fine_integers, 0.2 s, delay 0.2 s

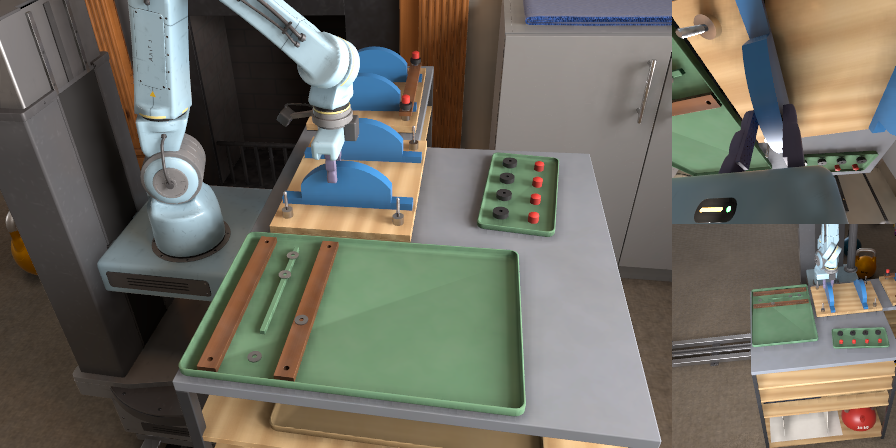R 397 -27 91, 0 0 -100, -1 100 0, 29. Base. Camera 638 -971 654, -21 79 -58, 98 21 -6
39696,-2737,9107,125,-31402,14,2931,0,0,0

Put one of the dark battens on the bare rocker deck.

39558,-2825,12207,124,-31403,12,3531,1,-5,0
